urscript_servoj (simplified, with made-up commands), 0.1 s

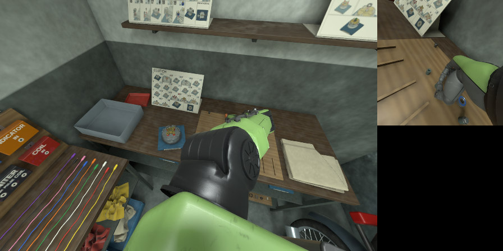R joints -43 55 30 32 97, 46 -714 24, 10 9 -99, 66 -75 -1, 1, tips 18 34 106, 19 56 109, 7 43 66, -10 41 58. Torso joints 873. Base. Head -66 52. Camera 80 -69 771, 25 -56 -79, -91 -41 0
servoj([-0.7444, 0.9655, 0.5269, 0.5654, 1.7010])
rq_move(252)
set_thumb([0.018, 0.034, 0.106])
set_index([0.019, 0.056, 0.109])
set_middle([0.007, 0.043, 0.066])
set_ring([-0.010, 0.041, 0.058])
set_torso([0.873])
set_base([0.000, 0.000, 0.0000])
set_head([-1.1526, 0.9093])

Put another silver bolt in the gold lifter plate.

servoj([-0.7333, 0.9576, 0.5193, 0.5640, 1.6891])
rq_move(254)
set_thumb([0.018, 0.037, 0.104])
set_index([0.020, 0.049, 0.105])
set_middle([0.007, 0.044, 0.064])
set_ring([-0.010, 0.042, 0.056])
set_torso([0.891])
set_base([0.000, 0.000, 0.0001])
